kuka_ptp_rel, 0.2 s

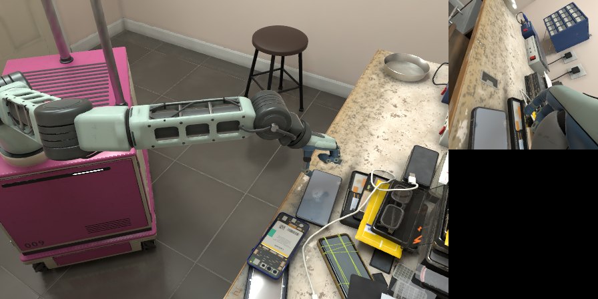R joints -27 70 79 59 -74 42 -20, 749 712 66, 33 20 -92, -18 97 14, 40, tips 12 3 98, 13 75 99, 5 37 62, -8 34 55, -18 33 50. Camera 1274 347 698, -70 17 -69, 23 97 0

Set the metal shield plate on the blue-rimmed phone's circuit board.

PTP_REL {A1 -3.24, A2 2.86, A3 3.42, A4 -3.69, A5 1.74, A6 1.96, A7 -14.55}
GRIP(40.3)
